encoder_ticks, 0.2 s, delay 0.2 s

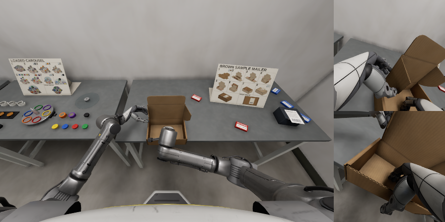R joints 25 17 -68 108 -3 -93 79, 473 6 23, -9 0 -100, 99 -6 -9, 82, tips 11 2 134, 24 100 135, 7 100 136, -11 101 131. L joints 5 26 -18 116 51 -47 47, 573 121 146, 2 -87 -50, -100 -3 0, 51, tips 13 -16 134, 25 -84 135, 6 -84 135, -11 -85 131. Torso joints 828. Base. Head 0 50. Camera 127 2 722, 64 0 -77, 0 -100 0
2328,2240,1273,3274,2018,986,2944,82,11,2,134,24,100,135,7,100,136,-11,101,131,2107,2344,1845,3364,2631,1515,2584,51,13,-16,134,25,-84,135,6,-84,135,-11,-85,131,828,0,0,2048,2048,2616

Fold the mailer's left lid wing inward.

2324,2242,1284,3261,2050,996,2938,87,11,2,134,24,99,135,6,109,138,-11,100,131,2119,2318,1832,3358,2594,1507,2601,40,14,-22,134,25,-80,135,7,-80,135,-11,-78,131,827,0,0,2048,2048,2616
